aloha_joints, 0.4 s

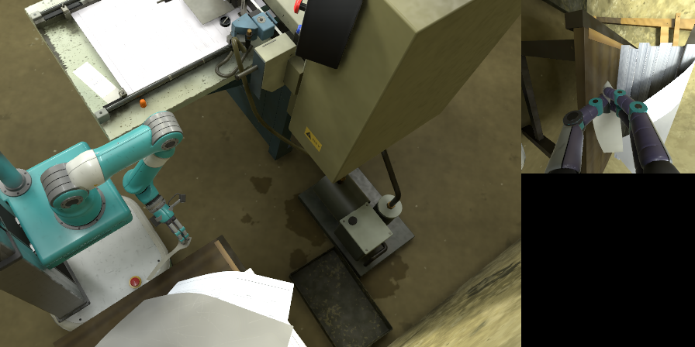R joints 7 69 143 88 -89 55, 271 -222 629, 14 -87 -47, 11 -45 88, 0, tips 0 -5 123, 10 1 124, -10 3 124. Torso joints 388. Camera 107 -651 2163, 30 28 -91, 81 -58 8
[0.130, 1.199, 2.492, 1.531, -1.551, 0.961, 0.00, 0.000, -0.005, 0.123, 0.010, 0.001, 0.124, -0.010, 0.003, 0.124, 0.388]

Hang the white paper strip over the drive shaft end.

[0.082, 0.788, 2.535, 1.605, -1.362, 0.542, 0.00, 0.000, 0.006, 0.118, 0.010, -0.009, 0.120, -0.010, -0.007, 0.120, 0.388]
